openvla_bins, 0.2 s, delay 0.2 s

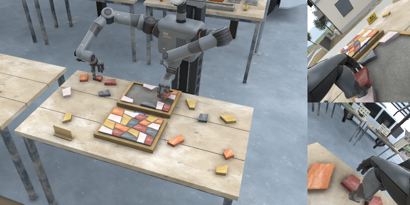R -400 -207 2123, 0 78 62, 34 -58 74, 64, tips 17 6 124, 27 87 125, 6 87 125, -13 40 66. L 64 -60 1882, 0 78 62, 48 -54 68, 51, tips 17 -12 124, 27 -79 125, 6 -80 125, -14 -43 56. Base. Camera 1190, 0 -78 -63

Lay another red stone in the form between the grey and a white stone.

128 128 128 128 128 128 171 128 128 128 128 128 128 128 128 128 128 128 128 119 114 149 128 132 132 96 128 128 128 128 128 128 128 128 128 128 128 128 128 128 128
